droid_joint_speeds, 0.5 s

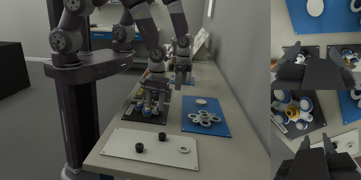R joints -22 29 29 96 1 26 -77, 412 -44 82, -1 1 -100, 99 14 -1, 42. L joints 5 26 24 107 -2 23 5, 408 223 96, -1 1 -100, 14 -99 -1, 94. Torso joints 681. Base. Camera 773 -695 447, -54 76 -37, 81 58 1

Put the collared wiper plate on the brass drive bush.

[0.45, 0.37, -0.15, -0.44, 0.00, 0.22, -1.60, 0.55, -0.37, 0.65, -0.28, -0.85, -0.01, 0.48, 1.58, 0.00, 0.000, 0.000, 0.000, 0.000]
